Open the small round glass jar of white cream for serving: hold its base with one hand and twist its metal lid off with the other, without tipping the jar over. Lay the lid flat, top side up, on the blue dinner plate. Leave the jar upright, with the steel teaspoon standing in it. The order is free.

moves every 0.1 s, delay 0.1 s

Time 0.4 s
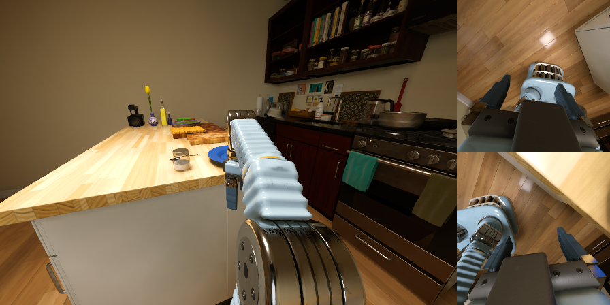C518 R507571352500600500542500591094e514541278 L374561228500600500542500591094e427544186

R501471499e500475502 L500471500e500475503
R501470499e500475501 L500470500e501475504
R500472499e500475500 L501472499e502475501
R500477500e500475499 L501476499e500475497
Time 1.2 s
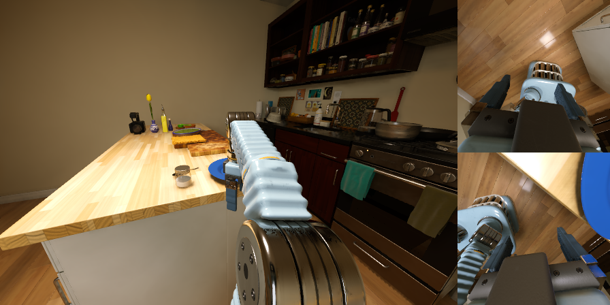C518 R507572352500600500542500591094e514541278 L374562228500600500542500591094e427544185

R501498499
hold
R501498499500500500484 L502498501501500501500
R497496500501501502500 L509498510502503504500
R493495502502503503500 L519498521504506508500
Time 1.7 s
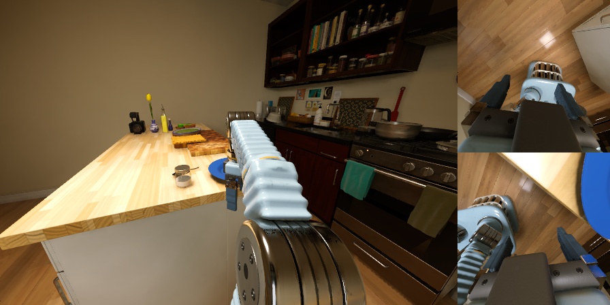C518 R507572352500600500542500591084e514541278 L374562228499600500542500591094e428544185

R490493503503505505500 L531497535507510513500
R487492504503505506500 L538497545510512516500
R484491505504506507500 L544496551512514518500
R481490506504507508500 L545496553513514518500
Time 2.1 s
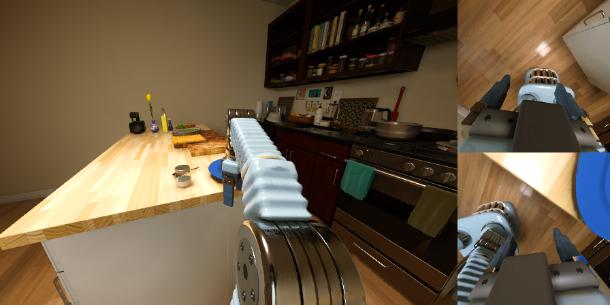C518 R503570354494600504548500588078e514541278 L385562242483598511554500584094e437542178

R479488507505509509500 L546495555514515518500
R478487508506509510500 L546495556514515517500
R477487508506509510500 L545496558515514516500
R477486508507509509500 L544496559516514515500
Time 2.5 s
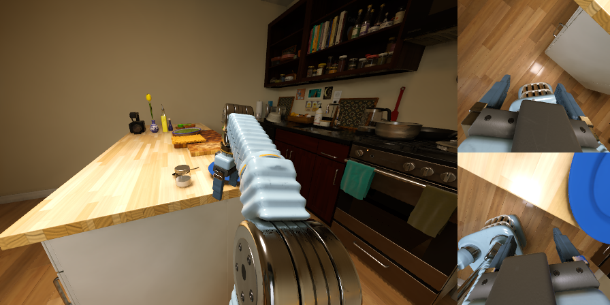C518 R493565357482598513558500581078e513541278 L405561266464586535570501571094e441542174

R477486508507509509500 L542497561516514513500
R477486508507509509500 L541497562516514512500
R477486508507509509500e494499493 L539498564516513511500
R477486508508509508500 L537498565517513511500
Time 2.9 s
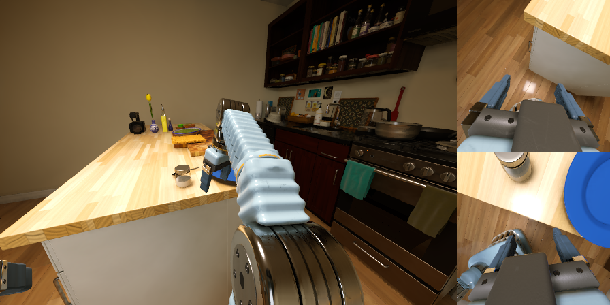C518 R484561361474593524568500573078e512541276 L420560289459571558582500558094e443541178

R477486508508509508500 L535498566517513510500
R477486509508509508500 L533499566516513510500
R478486509509509508500 L531499566516512509500
R479486508509509508500 L530500567516512508500
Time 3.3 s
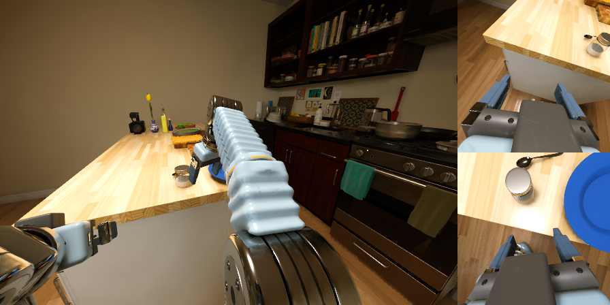C518 R475556365468587537576500564078e510540273 L434560314462551577590501544094e443540191

R479486507509509507500 L530499567517512506500
R480486508508508506500 L529499567517512506500
R482487507508508505500 L529499566517511506500
R484488506507507505500 L530500567517511505500e518510550
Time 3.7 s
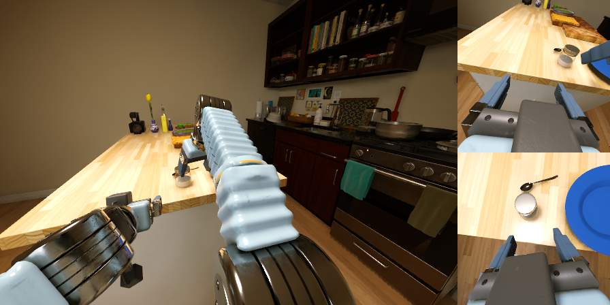C518 R468552368467580550583500555078e507540270 L445560340471531591595500530094e446542208

R487490504506506504500 L529499564517511504500e519514550
R489491503505504504500 L527499559516511504500
R492493502504503503500 L521499546513509503500
R494494501503502502500e493500495 L515499533509506502500
